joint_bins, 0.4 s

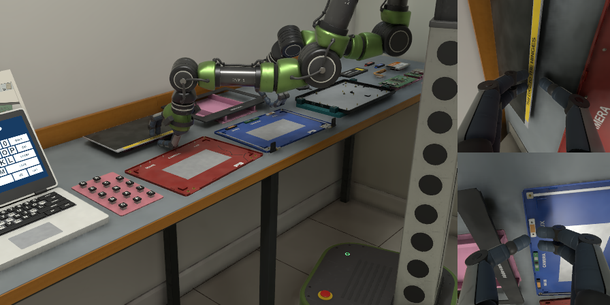R joints -42 -4 102 -36 -79 -118, 416 -4 34, 1 -1 -100, -94 33 -1, 8, tips 0 -13 130, 12 12 130, -12 12 130. L joints 26 10 82 5 -86 -42, 599 387 31, 71 -21 -67, -64 19 -74, 16, tips 0 17 146, 12 -16 146, -12 -16 146. Torso joints 678. Base. Camera -241 1607 605, 42 -82 -39, -89 -45 -1

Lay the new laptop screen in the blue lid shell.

128 128 128 128 128 128 17 128 128 128 128 128 128 128 128 128 122 138 114 128 132 133 33 128 128 128 128 128 128 128 128 128 128 128 128 128
